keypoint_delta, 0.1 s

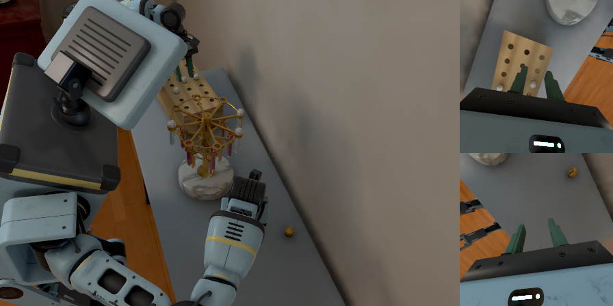R 76 999 659, 1 97 26, 100 0 -7, 45. L -109 1006 1265, 17 95 -25, -83 1 -55, 36. Base. Camera 1220, 3 74 67, 100 -5 0

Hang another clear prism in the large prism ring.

R500500500 L476534525497501506497501506 B500500500
